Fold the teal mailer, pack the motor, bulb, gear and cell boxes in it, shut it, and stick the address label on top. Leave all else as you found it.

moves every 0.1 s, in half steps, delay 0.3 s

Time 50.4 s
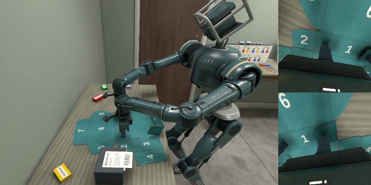C529 R478656452499600500482500598000e520602514 L486659414500600500482500598000e555601385

L514498403493500497500
L514504403492500498500e526488456
L513514413492500498500
L511524427493500497500
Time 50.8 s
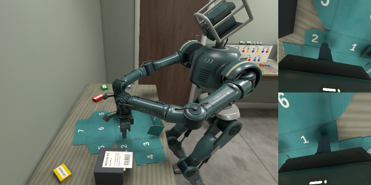C529 R478657452500600500482500598000e520602514 L488654405500600497482503598000e558599379

L507528457
L501524484
L499520498
L497518499
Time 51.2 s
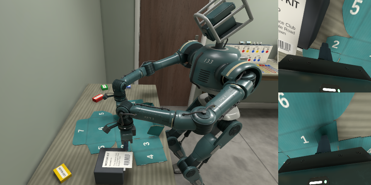C529 R478657452500600500482500598000e520602514 L490655388501600492482508598000e562598372

L497514499
hold
hold
R499528498 L496506505
